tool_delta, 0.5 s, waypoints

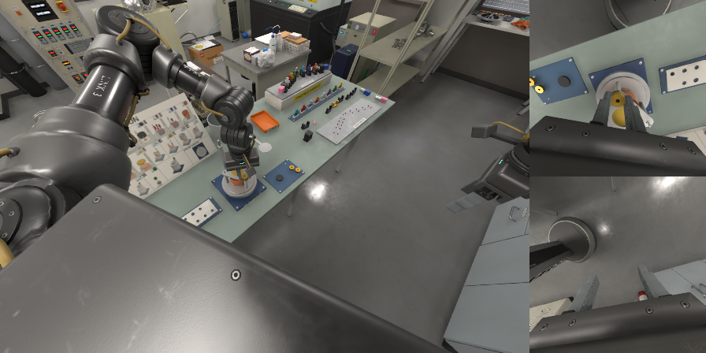R 460 365 191, 0 100 0, 80 0 60, 69. L -76 547 379, 0 100 1, -98 0 -22, 23. Base. Camera 1547, 0 82 57, 100 0 0

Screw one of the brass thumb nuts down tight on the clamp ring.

R500500500 L501499501500501485515 B500500500
